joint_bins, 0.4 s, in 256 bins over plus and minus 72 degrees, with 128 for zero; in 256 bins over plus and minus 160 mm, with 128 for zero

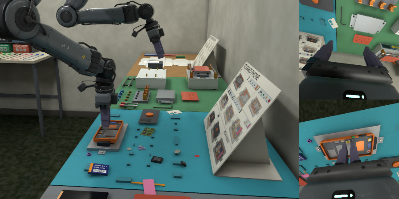R joints -23 38 -56 110 1 -66 62, 87 -146 56, 0 0 -100, -2 100 0, 12. L joints -41 -3 3 139 -8 -79 3, 276 248 256, 34 0 -94, 0 100 0, 94. Torso joints 743. Base. Camera 313 -1079 458, -6 95 -31, 100 7 1

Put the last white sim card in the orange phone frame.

128 128 128 126 129 129 129 27 128 128 128 128 128 128 128 255 128 128 128 128
